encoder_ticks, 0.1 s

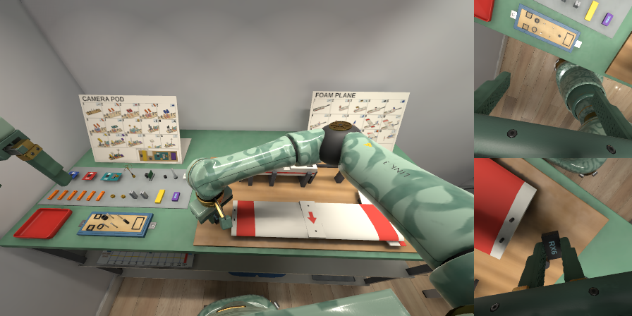R joints 86 8 -101 102 105 -95 -91, 370 28 76, 0 1 -100, -58 81 0, 21. L joints 138 74 -109 122 154 -126 93, 365 342 330, 0 0 -100, 0 -100 0, 110. Torso joints 328. Base. Head -8 46. Camera 150 -11 564, 69 -10 -72, -14 -99 0
3031,2142,895,3211,3241,966,1015,21,3621,2890,802,3440,3804,617,3105,110,328,0,0,2048,1958,2573

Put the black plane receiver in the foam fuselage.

3090,2213,893,3248,3292,970,1174,0,3621,2889,802,3440,3804,617,3106,110,328,0,0,2048,1958,2574
